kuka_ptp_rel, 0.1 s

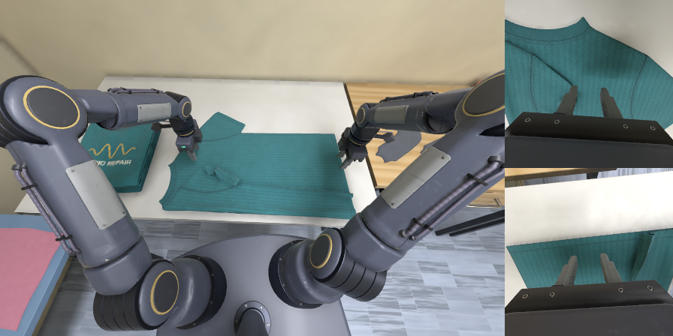R joints 27 24 2 105 -26 45 -88, 404 -395 65, 0 1 -100, -99 17 1, 40. L joints -4 43 7 91 -31 54 -70, 510 148 69, -1 0 -100, 99 -17 -1, 40. Torso joints 491. Base. Camera 41 -10 689, 51 -7 -86, -13 -99 0

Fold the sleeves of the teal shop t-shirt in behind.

R: PTP_REL {A1 -0.51, A2 2.63, A3 0.27, A4 -4.22, A5 0.29, A6 1.72, A7 -0.09}
L: PTP_REL {A1 -0.66, A2 3.12, A3 0.29, A4 -5.56, A5 0.36, A6 2.43, A7 -0.69}
